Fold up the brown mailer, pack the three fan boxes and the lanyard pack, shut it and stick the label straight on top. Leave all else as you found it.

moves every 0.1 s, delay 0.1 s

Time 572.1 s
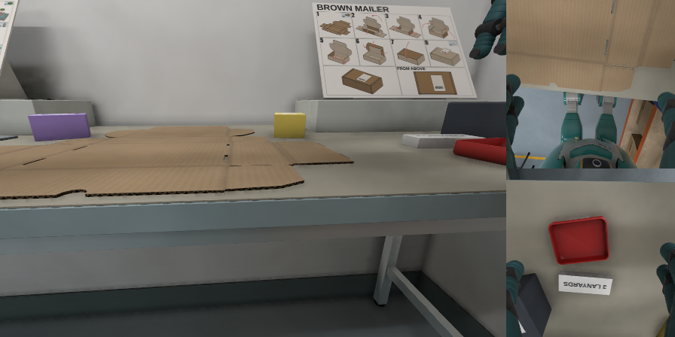C517 R582486316500600499401500486126t500425646i512574647m488574647e516461309 L482470314499600500599501513126t500575645i512426647m488426647e416438295 E492517

hold
B500501499
B500505498
B501509495
B502514493
B502519491
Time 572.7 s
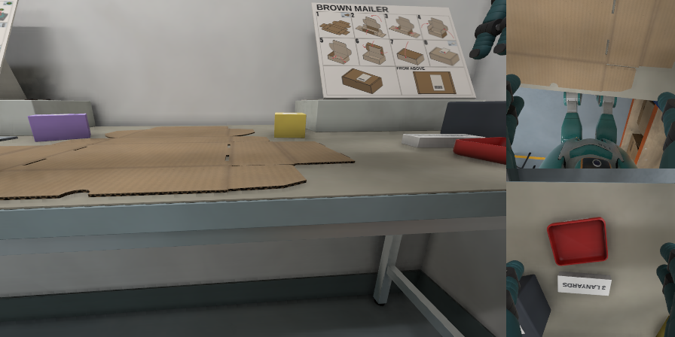C517 R582486316500600499401500486126t500425646i512574647m488574647e516461309 L482470314499600500599501513126t500575645i512426647m488426647e416438295 E492517

B502523488
B502526486
B503530485
B503532484
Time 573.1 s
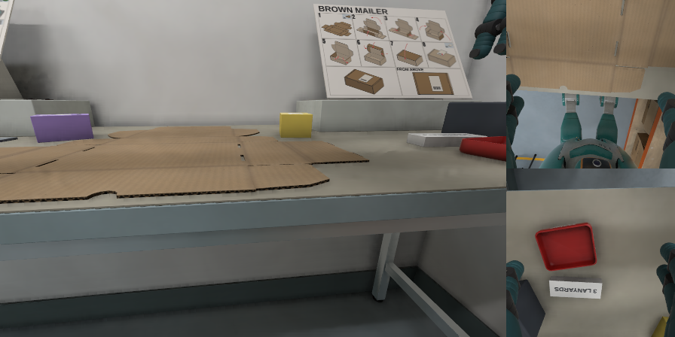C517 R582486316500600499401500486126t500425646i512574647m488574647e516461309 L482470314499600500599501513126t500575645i512426647m488426647e416438295 E492517

B503534482
B504536481
B504538481
B504538481
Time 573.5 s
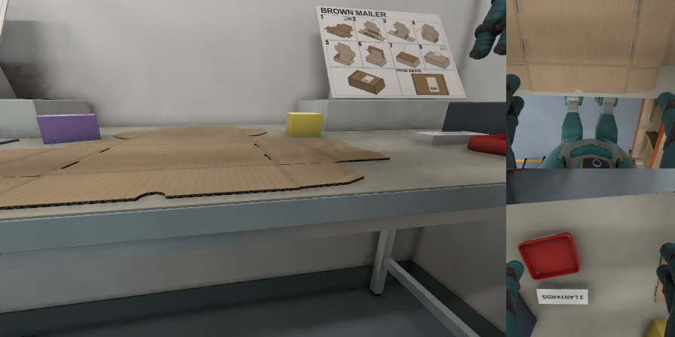C517 R582486316500600499401500486126t500425646i512574647m488574647e516461309 L482470314499600500599501513126t500575645i512426647m488426647e416438295 E492517

B504537481
B504537481
B503535481
B503533482
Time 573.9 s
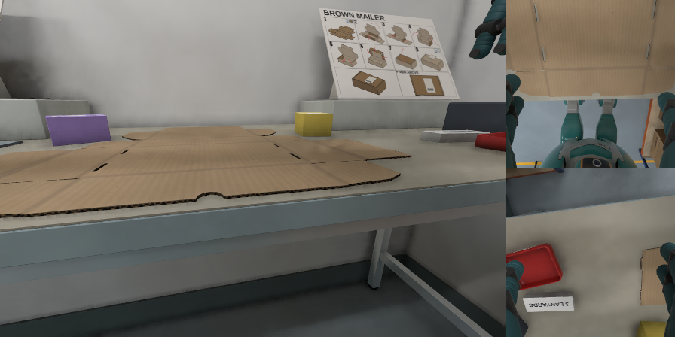C517 R582486316500600499401500486126t500425646i512574647m488574647e516461309 L482470314499600500599501513126t500575645i512426647m488426647e416438295 E492517

B503531484
B503528486
B502525488
B502521489
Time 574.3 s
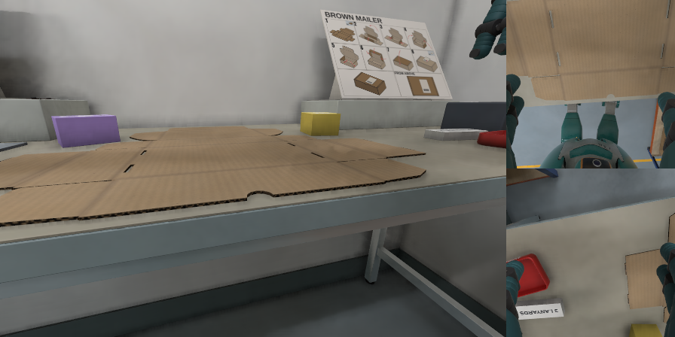C517 R582486316500600499401500486126t500425646i512574647m488574647e516461309 L482470314499600500599501513126t500575645i512426647m488426647e416438295 E492517

B502516491
B501511494
B500507497
hold
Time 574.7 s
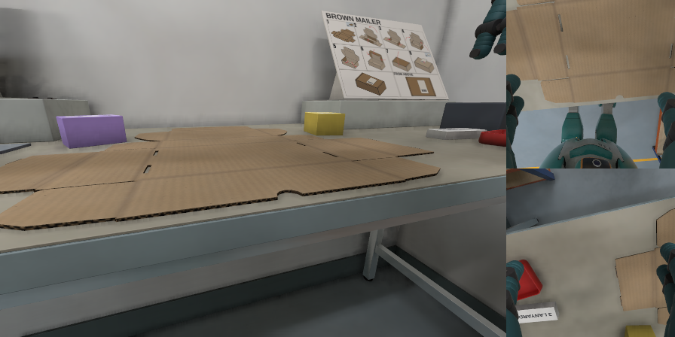C517 R582486316500600499401500486126t500425646i512574647m488574647e516461308 L482470314499600500599501513126t500575645i512426647m488426647e416438295 E492517

hold
hold
hold
hold
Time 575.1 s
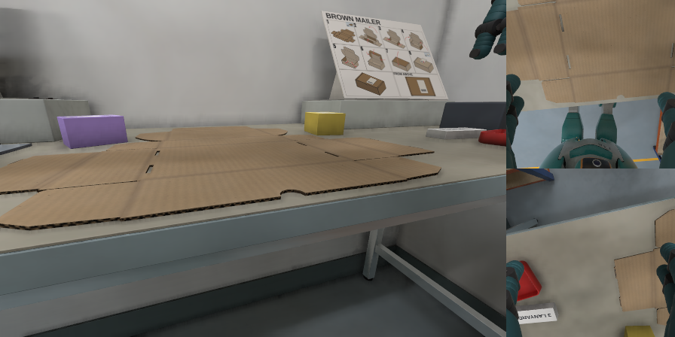C517 R582486316500600499401500486126t500425646i512574647m488574647e516461309 L482470314499600500599501513126t500575645i512426647m488426647e416438295 E492517

hold
R500498500 L500498500
R500493500e500493499 L500493500e501497501
R500487500e500487498 L500486499e502493501
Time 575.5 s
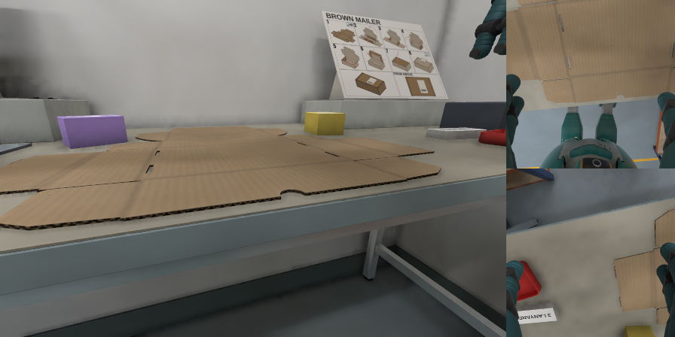C517 R582486316500600499401500486126t500425646i512574647m488574647e516460309 L482470314499600500599501513126t500575645i512426647m488426647e416438295 E492517

R500481500501500500500e500481497 L500481499501500500500e502486499
R500477499e501478497 L500477499e503483498
R500474499e501475497 L500474500e504481498
R500476500e501478497 L500477500e504481498
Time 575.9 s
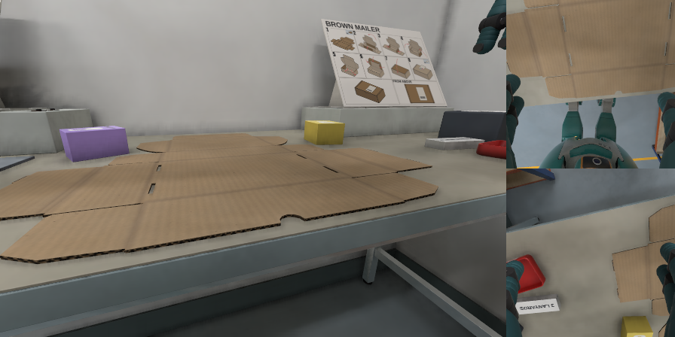C517 R582484315500600500401500486126t500425646i512574647m488574647e516459307 L482468313499600501599501513126t500575645i512426647m488426647e417439294 E492517

R500478500e501479496 L501479500e502480497
R500479500e501479495 L500479499e502479496
R500478500501500500500e501477495 L500478499501500500500e501477495
R500480500e501479495 L500480500e501479495
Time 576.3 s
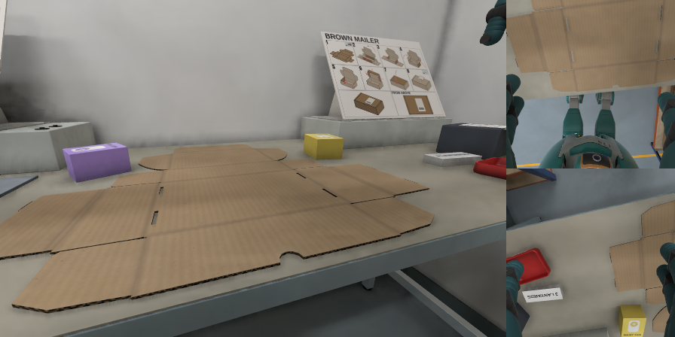C517 R583483314500600500401500486126t500425646i512574647m488574647e517459304 L483467311499600501599501513126t500575645i512426647m488426647e419439291 E492517

R500481499e501480495 L500480500e502480495
R500483500e501482495 L500482500e502481495
R500483500e501483494 L500483499e501482495
R500479499e502479493 L500479499e502477493
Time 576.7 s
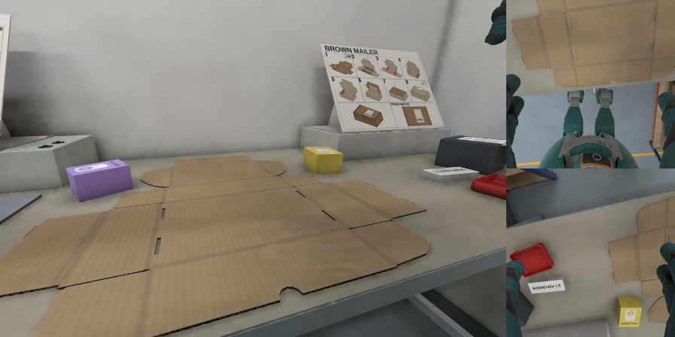C517 R583483313500600501401500486126t500425646i512574647m488574647e517458301 L483467310499600501599501513126t500575645i512426647m488426647e419439288 E492517

R500479499501500500500e502479492 L500479499501500500500e502476491
R500482499e502481491 L500482499e502478491
R500480500e503479489 L501480500e503477490
R500480501e503479488 L500481501e504476488
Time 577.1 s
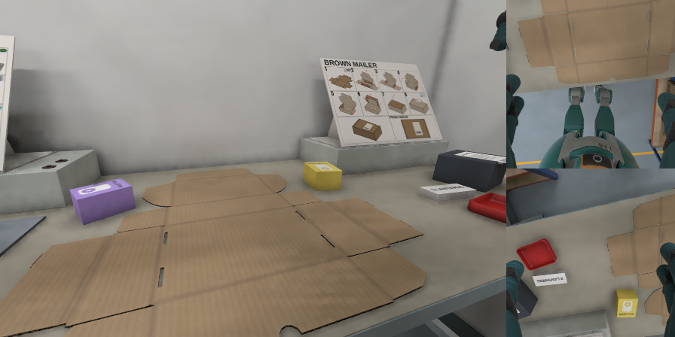C517 R583485311500600501401500486126t500425646i512574647m488574647e518461296 L483469308499600502599501513126t500575645i512426647m488426647e420440283 E492517

R500482500e504481487 L500483501e504477487
R500487500499500500500e504484485 L499488501499500500500e505481486
R499493501e503488485 L499494502e505485486
R499501502498500500500e502496491 L499502503498500500500
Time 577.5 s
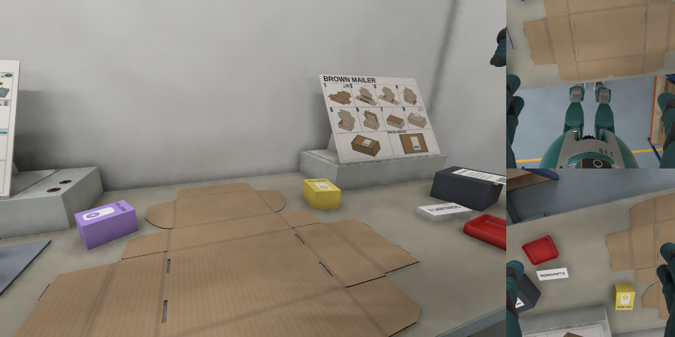C517 R583490310500600501401500487126t500425646i512574647m488574647e520465289 L483474307499600501599501513126t500575645i512426647m488426647e422443276 E492517

R500505502
L500502502
hold
hold
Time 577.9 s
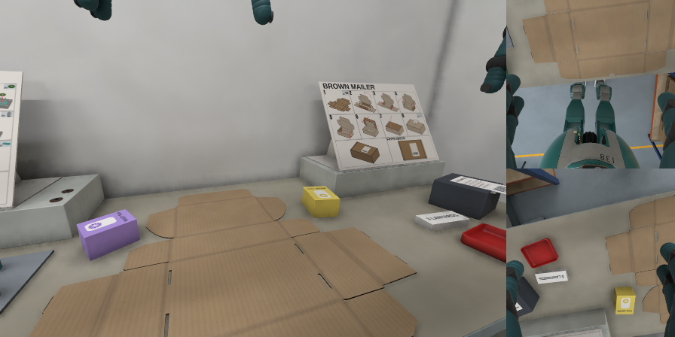C517 R583495311500600498401500486126t500425646i512574647m488574647e520468287 L483479308499600499599501513126t500575645i512426647m488426647e423446275 E492517

E500501
R500499500 E507513
E518537
E530559
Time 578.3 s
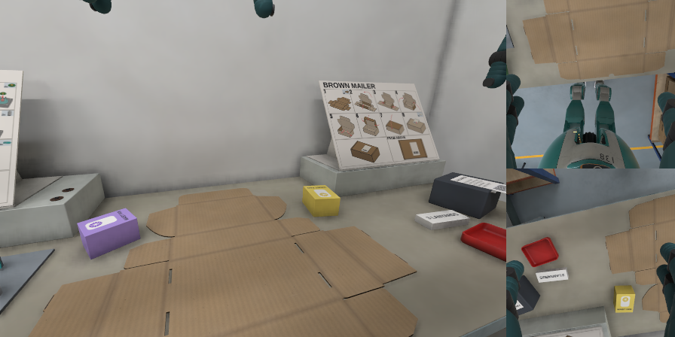C517 R583494311500600499401500487126t500425646i512574647m488574647e520468287 L483478308499600500599501513126t500575645i512426647m488426647e423446275 E492517

E532564
E524547
hold
hold
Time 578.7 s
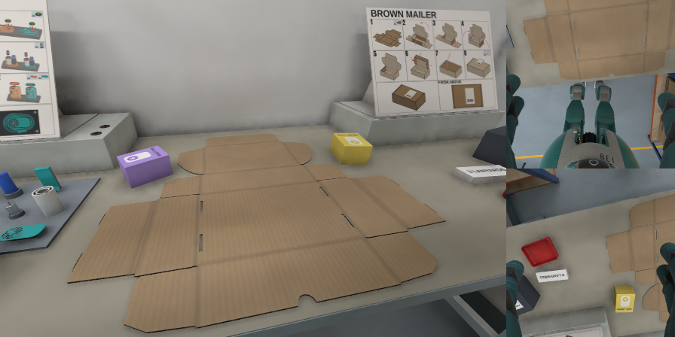C530 R592489301500600499400500498126t500425646i512574647m488574647e527463284 L492473310499600500600501502126t500575645i512426647m488426647e429440283 E498530

hold
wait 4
L500500500
L502501499499500498500
L504502499499500496500
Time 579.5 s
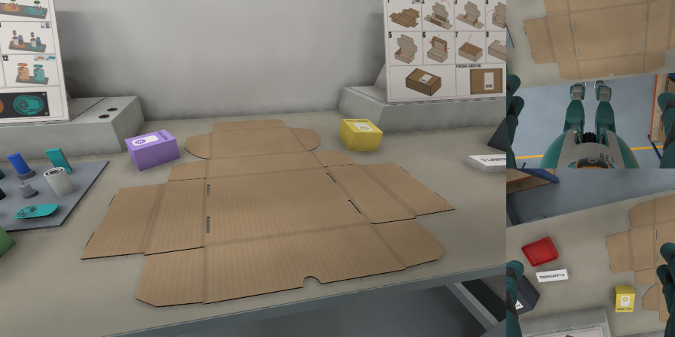C534 R594488299500600499400500501126t500425646i512574647m488574647e529461284 L495472310499600500600501499126t500575645i512426647m488426647e431439286 E500533

L505503499498500495500
L507503498497499493500e495502500
L510504496496499491500e493501499
L512504496495499490500e492503499
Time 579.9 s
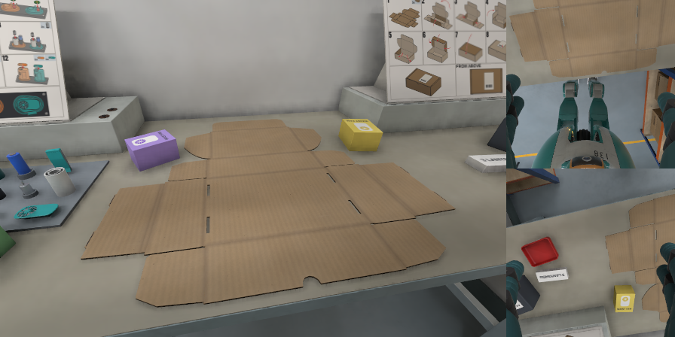C534 R594488299500600499400500501126t500425646i512574647m488574647e529461284 L497473310505600497600495499126t500575645i512426647m488426647e429441286 E500533

L514505495494498488500e491505500
L516504496494497486500e489507500
L517501495493497484500e488507500
L518499495492496482500e487508499
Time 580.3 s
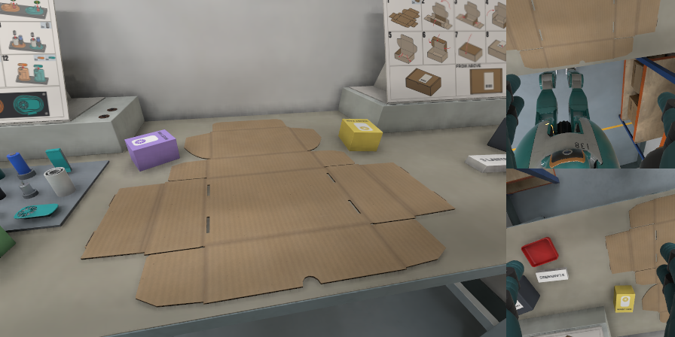C534 R594488299500600499400500501126t500425646i512574647m488574647e529461284 L504475308524597489597477503126t500575645i512426647m488426647e425443286 E500533

L518498496491494481500e486509499
L519493497490493480500e485508498
L519492499489491479500e484510498
L518487502488490477500e483511498
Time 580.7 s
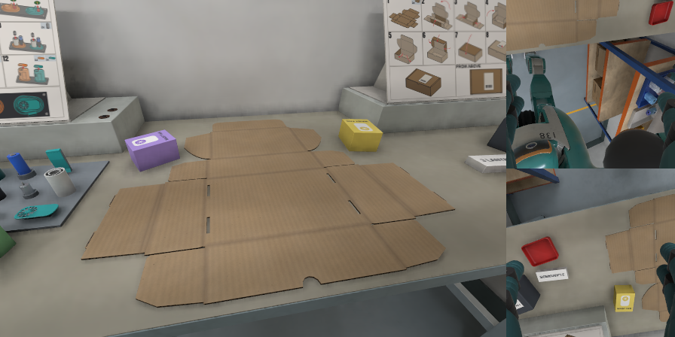C533 R594488299500600499400500501126t500425646i512574647m488574647e529461284 L512474305550584479587453516126t500575645i512426647m488426647e420446286 E500533

L516483506487488476500e482511497
L513482510486486476500e482512496
L510479516485483476500e481511495
L505477522484481477500e481511494
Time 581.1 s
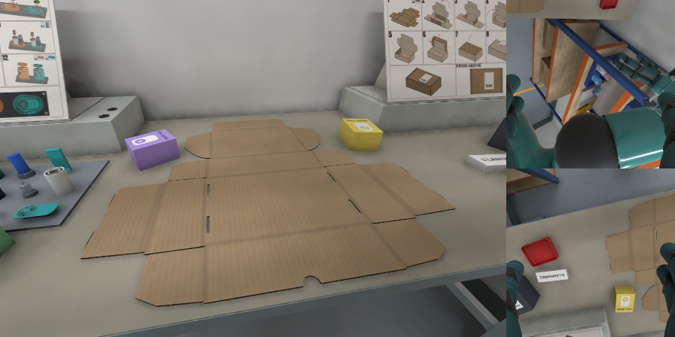C534 R594488298500600499400500501126t500425646i512574647m488574647e529461284 L520467307578558477561433541126t500575645i512426647m488426647e412450284 E500533

L500479528483480477500e481513494
L495480533484478477500e481512492
L492486536483477479500e482512493
L489492537483476481500e485510493
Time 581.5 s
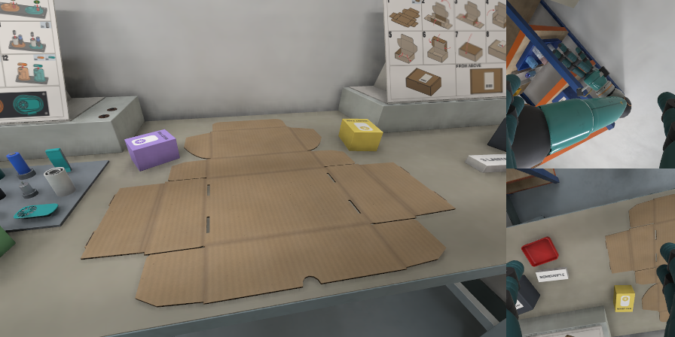C534 R594488298500600499400500501126t500425646i512574647m488574647e529461284 L522457319597524494521433571126t500575645i512426647m488426647e404455282 E500533

L487503537482476483500e487510494
L486509535483476486500e489507494
L484523535482475489500e491509496
L481529532482474492500
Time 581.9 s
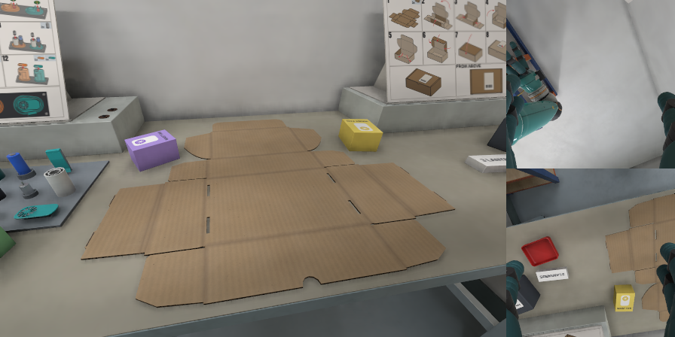C533 R594488299500600499400500501126t500425646i512574647m488574647e529461284 L517456336597503526478454586126t500575645i512426647m488426647e399459279 E500533

L475538530481473495500
L470546526480473497500
L465555521480473500500e493507496
L460561515479472504500e493507496
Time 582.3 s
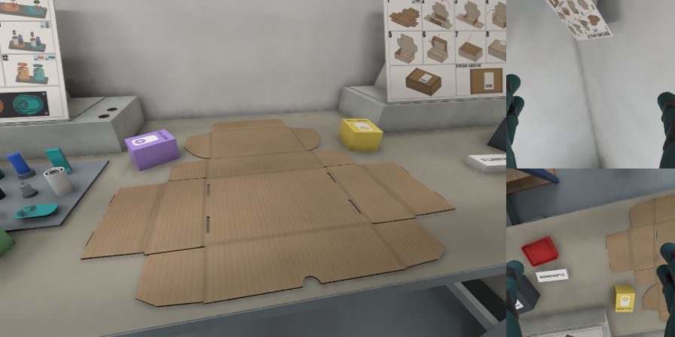C534 R594488299500600499400500501126t500425646i512574647m488574647e529461284 L506472349580508560442481580126t500575645i512426647m488426647e396461278 E500533

L455565507479472507500e494505496
L451566499479473509500e494504495
L448566492478474510500e495504496
L444562488477473512500e497504498
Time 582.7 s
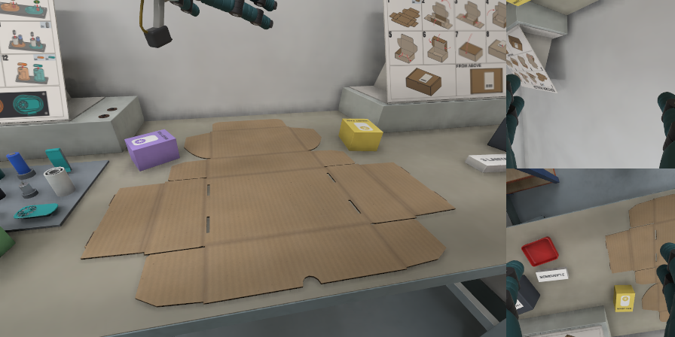C534 R594488298500600499400500501126t500425646i512574647m488574647e529461284 L487500353549535580416496554126t500575645i512426647m488426647e392465275 E500533

L445554487476474512500e499504500
L453538490477476509500e502502502
L464523494478480505500e505501504
L476513496479483502500e507501505
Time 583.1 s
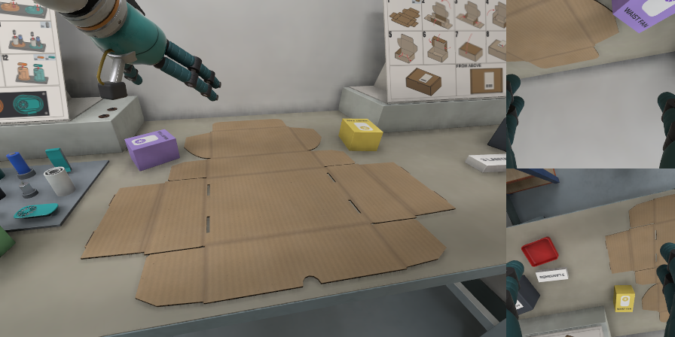C534 R594488299500600499400500501126t500425646i512574647m488574647e529461284 L463524348511567574402493521126t500575645i512426647m488426647e391466275 E500533

L484508496480486499500e508502505
L490504495481489497500e508501505
L495503492482491496500e507501505
L499501490483492495500e506502505
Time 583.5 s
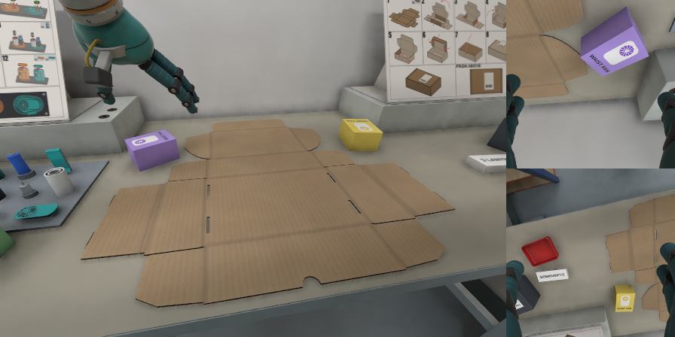C534 R594488298500600499400500501126t500425646i512574647m488574647e529461284 L454529346498586551400496501126t500575645i512426647m488426647e394467276 E500533

L501499489484494495500e506502504
L503497489484495494500
L505495489486496494500
L506496489487497494500
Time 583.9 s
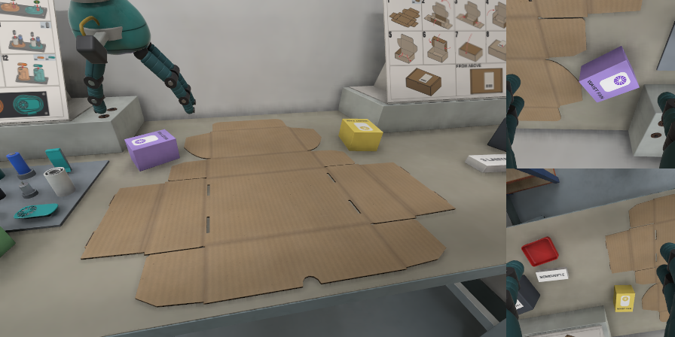C534 R594488298500600499400500501126t500425646i512574647m488574647e529461284 L454529341499595532400502493126t500575645i512426647m488426647e396468278 E500533

L506495490488498494500
L506494491490499494500
L505494492492500495500
L504495493493500496500
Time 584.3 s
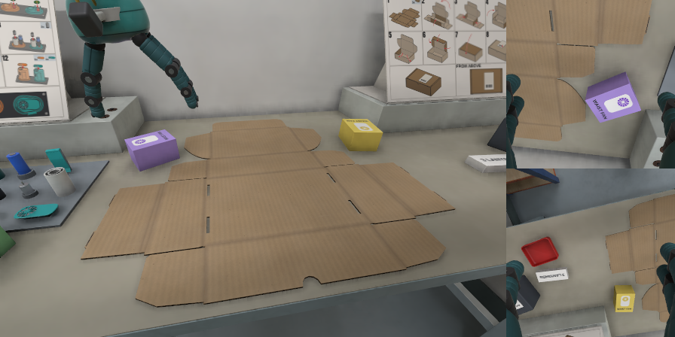C534 R594488299500600499400500501126t500425646i512574647m488574647e529461284 L457526336508599512401510487126t500575645i512426647m488426647e398468279 E500533

L504496495494499496500
L504497497496500497500
L502498498497500499500
hold
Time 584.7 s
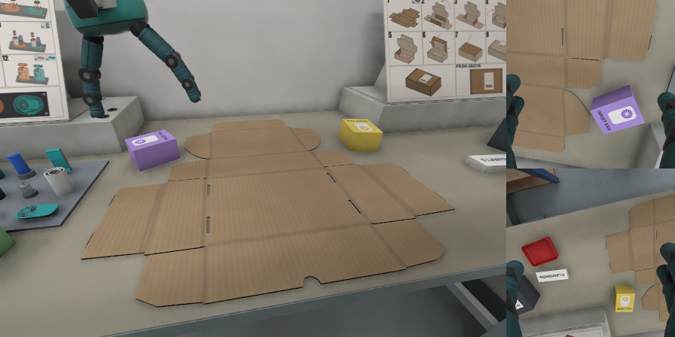C534 R594488299500600499400500501126t500425646i512574647m488574647e529461284 L459525333513599503402514486126t500575645i512426647m488426647e398468279 E500533

hold
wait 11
R502500499499499499500
R505500499498499497500
R508499498497498495500
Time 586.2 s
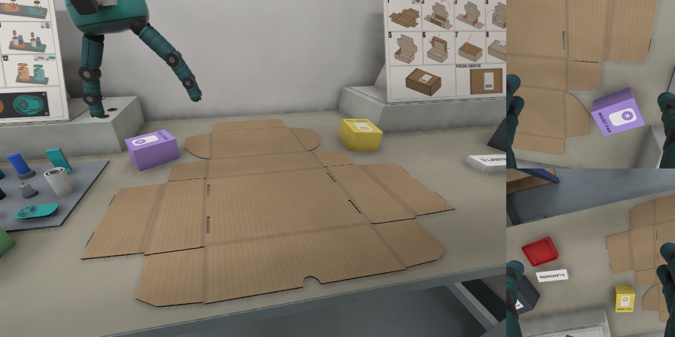C534 R594488298500600499400500501126t500425646i512574647m488574647e529461284 L459524333513599502402514486126t500575645i512426647m488426647e399468280 E500533

R511499497496498494500e504508502
R515498496495497492500e506511503
R519497496494496490500e507513503
R521495495492495488500e508513502
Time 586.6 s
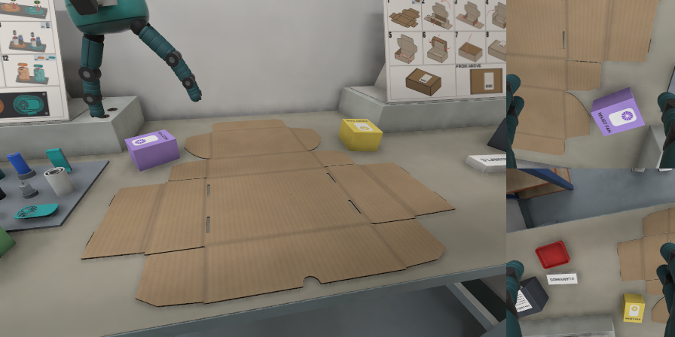C533 R599487297508600494400507498126t500425646i512574647m488574647e530464285 L459524333513599502402514486126t500575645i512426647m488426647e399468280 E500533

R523494493490494487500e509516502
R524492493488493486500e510518502
R526490493485493484500e510521502
R526486494483492483500e511522502
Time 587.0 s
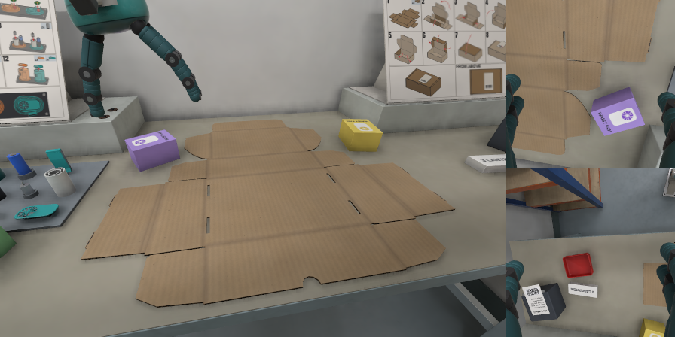C533 R608485294526595483404524487126t500425646i512574647m488574647e534471286 L459524333513599502402514486126t500575645i512426647m488426647e399468280 E500533

R526482495481491482500e513525501 L500500500
R525478496478491481500e514527499
R522475498475491480500e514529497
R518473501472490479500e514531496
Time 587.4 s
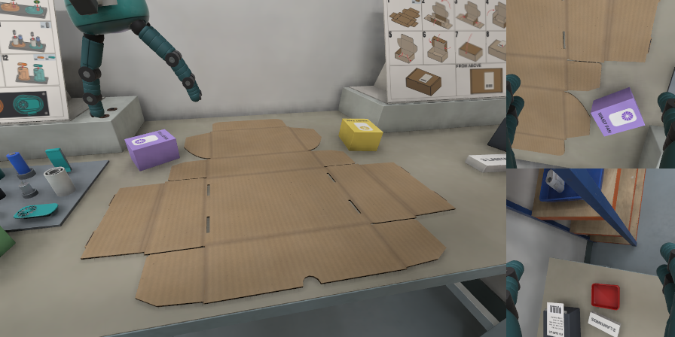C534 R620477291551578464415541467126t500425646i512574647m488574647e540481286 L459524333513599502402513486126t500575645i512426647m488426647e399468280 E500533

R514470506469490479500e515533494
R508468511466491479500e517534492
R501468517462492478500e518536490
R493471525459493477500e519538487
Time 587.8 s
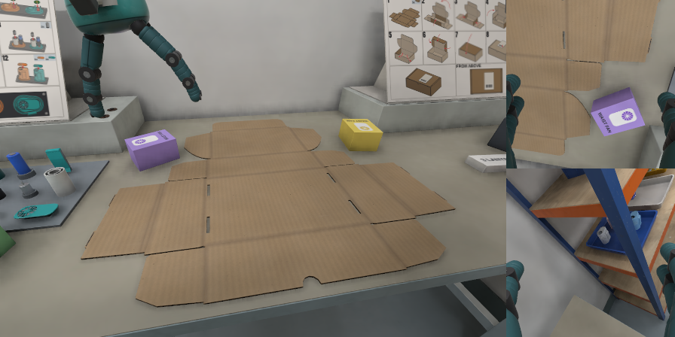C534 R628462293578532446437540433126t500425646i512574647m488574647e547494284 L459524333513599502402514486126t500575645i512426647m488426647e399468280 E500533

R483476534456495476500e520538484
R474483542454497476500e520538481
R464495550452499475500e520539477
R454510556450501473500e521539473
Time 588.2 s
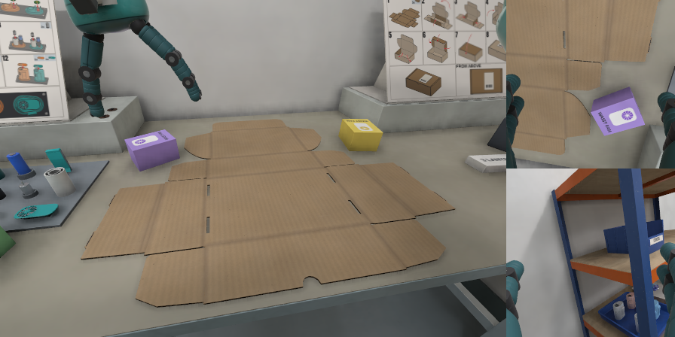C534 R623451304583478450451512414126t500425646i512574647m488574647e555510277 L459524333513599502402514486126t500575645i512426647m488426647e399468280 E500533

R446525559450502470500e521538469
R440538558453500465500e525536467
R435540552462490460500
R436527539474475460500
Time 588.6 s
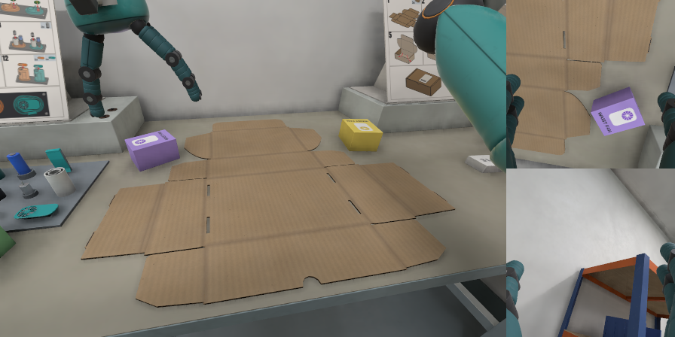C534 R602455330562422487445469422126t500425646i512574647m488574647e563526265 L459524333513599502402514486126t500575645i512426647m488426647e399468280 E500533

R443510523483464467500e543514474
R450501511487460476500e540506479
R454501505486460482500e537501482
R455505501483462485500e537498483
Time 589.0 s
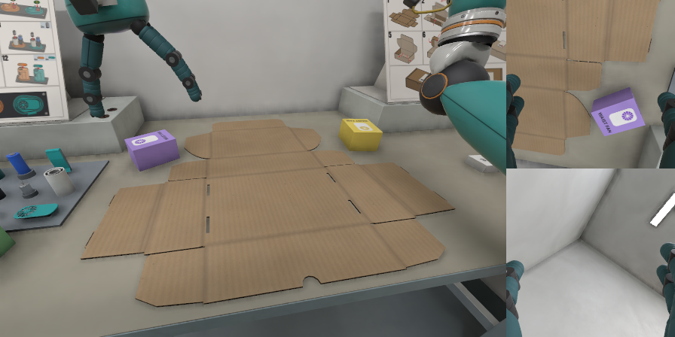C533 R573465346504406535464466413126t500425646i512574647m488574647e579533253 L459524333513599502402513486126t500575645i512426647m488426647e399468280 E500533

R457514499479465487500e536496483
R459522499474469489500e535494483
R463528500470474491500e535491484
R469536501466480492500e534488485
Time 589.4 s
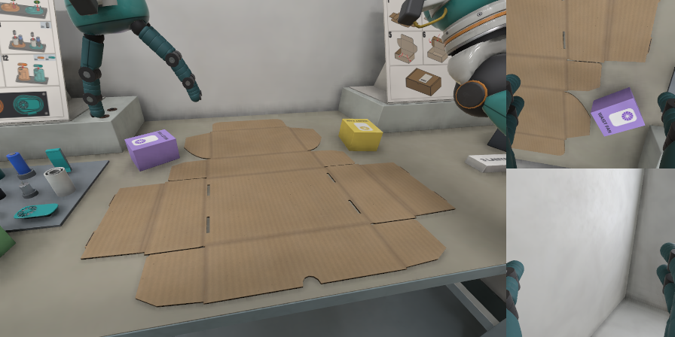C534 R553471348465424554500442419126t500425646i512574647m488574647e593532246 L459524333513599502402514486126t500575645i512426647m488426647e399468280 E500533

R478540502465486493500e532486486
R488541503466493494500e529484489
R495543507468500493500
R498544514471505491500
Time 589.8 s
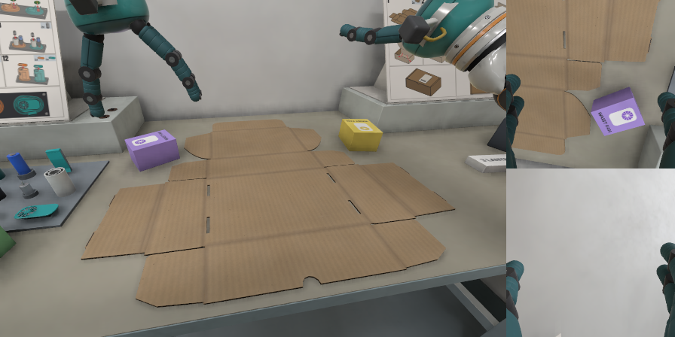C533 R543489349446461575507410458126t500425646i512574647m488574647e606527240 L459524333513599502402514486126t500575645i512426647m488426647e399468280 E500533

R496546524474508485500
R493549531478507477500e503472531
R492546531481503471500e497470536
R494542525483499469500e495468536
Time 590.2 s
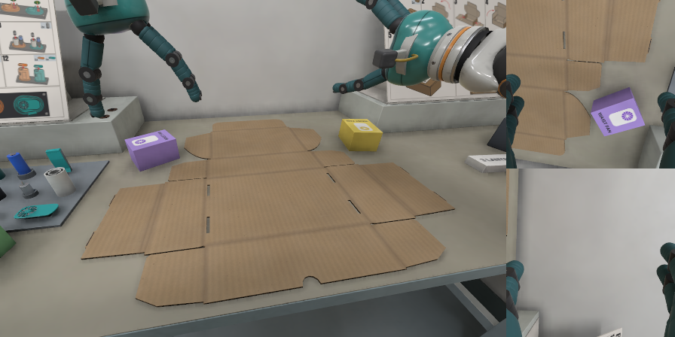C533 R541511359451504587485401496126t500425646i512574647m488574647e611517247 L459524333513599502402513486126t500575645i512426647m488426647e399468280 E500533

R499537518484496469500e495466533
R504534511484494470500e494465530
R508527506484492471500e494465527
R512521501484490473500e494465524
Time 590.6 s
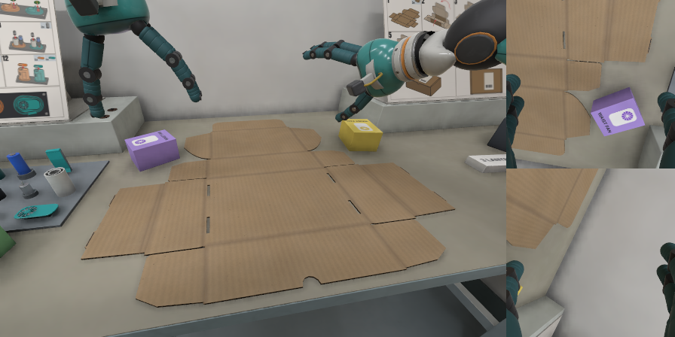C534 R540529367458545579443419516126t500425646i512574647m488574647e609504261 L459524333513599502402513486126t500575645i512426647m488426647e399468280 E500533

R514516497484489475500e493466522
R517508494484488477500e493466519
R518503491484487479500e493467516
R519498489485487482500e494468513
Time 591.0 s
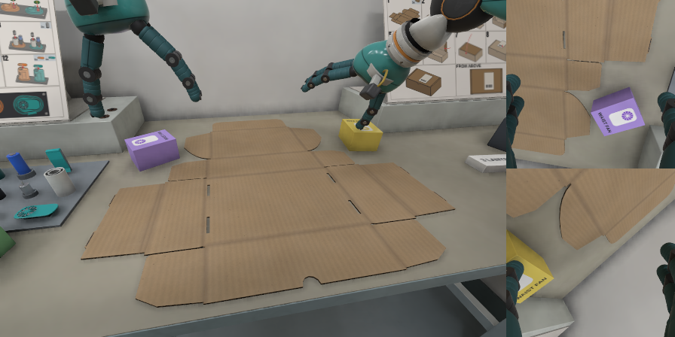C534 R547537366470575559415451520126t500425646i512574647m488574647e606489270 L459524333513599502402513486126t500575645i512426647m488426647e399468280 E500533

R519492489486487486500e494469511
R518488488486487488500e494470509
R515485487487487490500e493472507
R513484486488488492500e494475506
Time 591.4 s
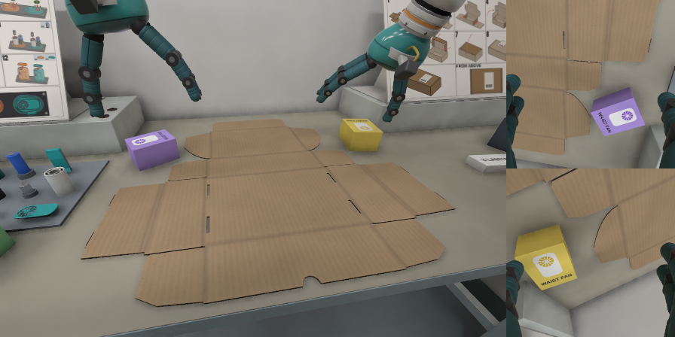C534 R555534360480591536404475510126t500425646i512574647m488574647e604476275 L459524333513599502402513486126t500575645i512426647m488426647e399468280 E500533

R510483487489489495500e493476505
R506487487489490496500e492480505
R502486488490491497500e491481505
R498491488491492498500e490486505
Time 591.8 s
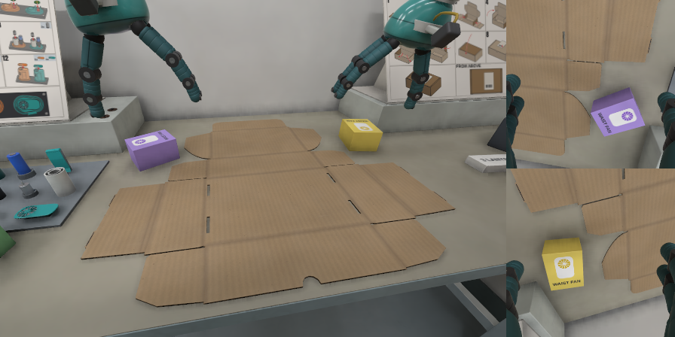C534 R559529354483597519401483498126t500425646i512574647m488574647e601466277 L459524333513599502402513486126t500575645i512426647m488426647e399468280 E500533

R495493490493493498500e490488505
R494496492494495498500e490490505
R495499493494497499500e491494505
R495498495496498499500e492495504
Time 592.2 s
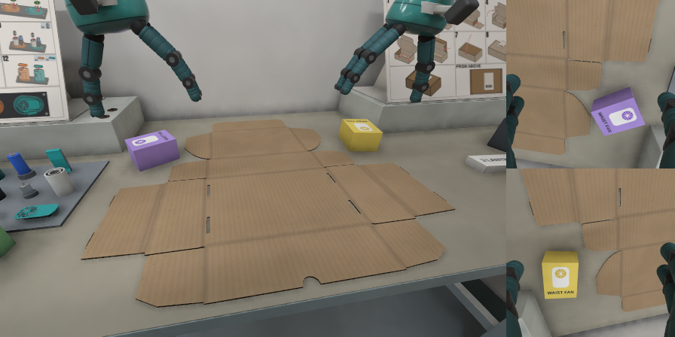C533 R558525349485599504402486488126t500425646i512574647m488574647e597460279 L459524333513599502402514486126t500575645i512426647m488426647e399468280 E500533

R496498496497498499500e493495502
R497500497498498499500e495497502
Re497499502
R499501500499500500500
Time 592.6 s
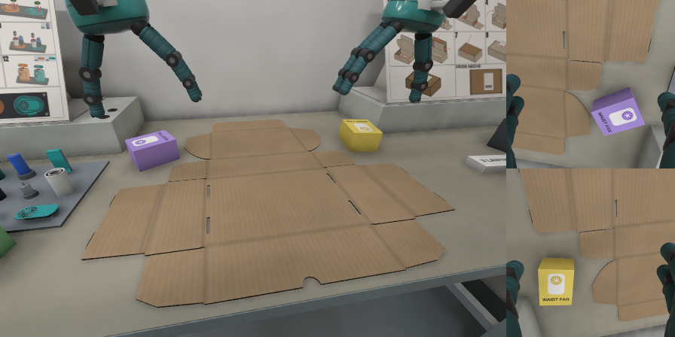C533 R557524347486599499402486486126t500425646i512574647m488574647e595458280 L459524333513599502402514486126t500575645i512426647m488426647e399468280 E500533

hold
hold
hold
hold
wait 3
